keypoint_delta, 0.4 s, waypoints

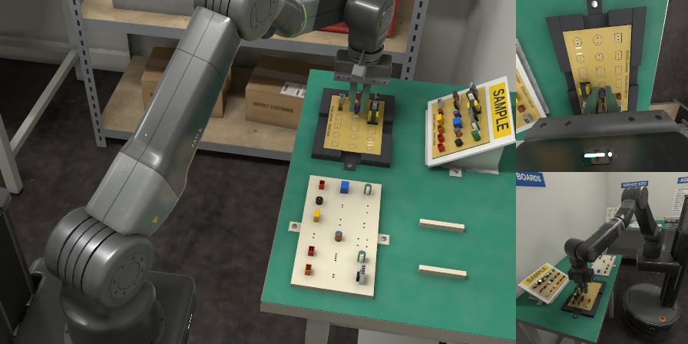R 220 917 1159, 0 100 0, -98 0 18, 12. Base. Camera 960, 1 69 72, 100 -1 0

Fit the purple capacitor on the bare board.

R499514499497499503505499500 B500500500
